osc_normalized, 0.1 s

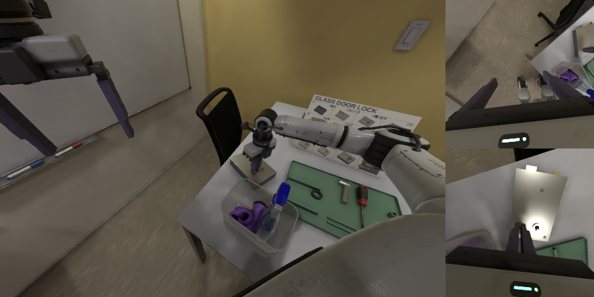R 475 -325 75, 0 0 -100, 19 -98 0, 6. L 464 121 407, 0 0 -100, 0 -100 0, 128. Base. Head -23 43. Camera 146 -32 597, 67 -29 -68, -39 -92 0

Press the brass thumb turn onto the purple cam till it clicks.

[0.000, 0.000, -0.011, 0.000, 0.000, 0.000, 0.99, 0.000, 0.000, 0.000, 0.000, 0.000, 0.000, -1.00, 0.000, 0.000, 0.000, 0.000, 0.000]
